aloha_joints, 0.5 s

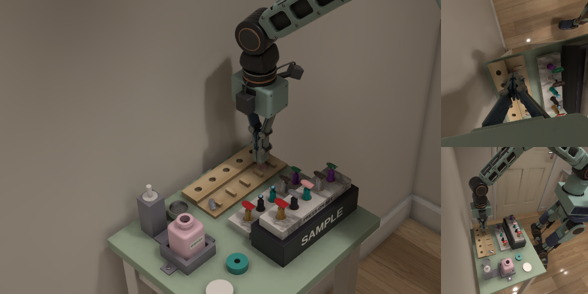R joints -10 60 14 72 -16 50 -79, 610 188 44, -1 0 -100, -96 -28 1, 0. Torso joints 401. Base. Camera -366 782 990, 69 -36 -63, -49 -87 -4
[-0.169, 1.049, 0.249, 1.262, -0.281, 0.871, -1.376, 0.00, 0.401, 0.000, 0.000, 0.000]

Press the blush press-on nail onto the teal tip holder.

[-0.169, 1.077, 0.244, 1.256, -0.286, 0.850, -1.376, 0.00, 0.401, 0.000, 0.000, 0.000]
